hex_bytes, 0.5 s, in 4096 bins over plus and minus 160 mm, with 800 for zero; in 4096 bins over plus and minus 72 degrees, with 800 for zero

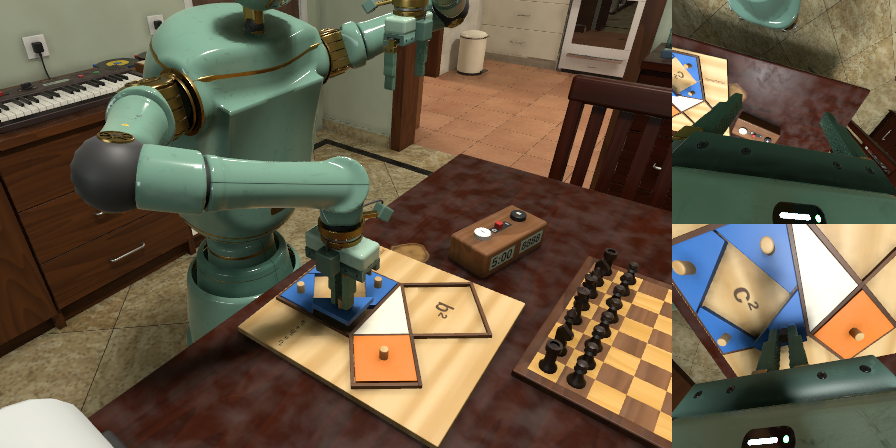R 3 532 605, 0 100 0, 78 -1 -62, 12. L 140 290 1018, 0 100 0, 61 0 79, 110. Base. Camera 592, -1 54 84, 100 1 0

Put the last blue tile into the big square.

80781C867800800800FF5800800800800800800000800800800
